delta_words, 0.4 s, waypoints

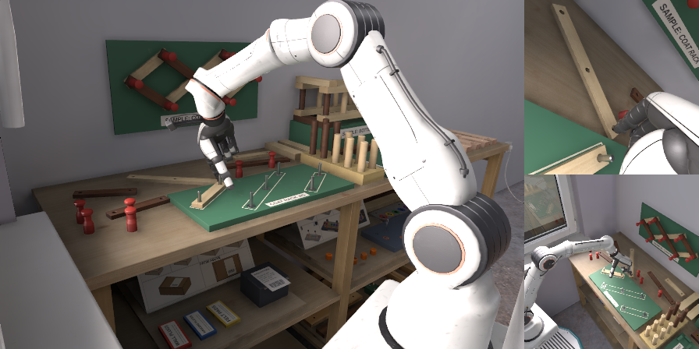R -100 398 1070, 34 94 -6, -30 17 94, 94, tips 21 -13 176, 22 142 178, 9 62 105, -14 57 93, -30 55 85. Base. Camera 444, 1 34 94, 100 -3 0

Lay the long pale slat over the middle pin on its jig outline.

R left 1 up 8 tipaway 0 open 3t500501500i500505499m500500500r500500499l500500499 B500500500
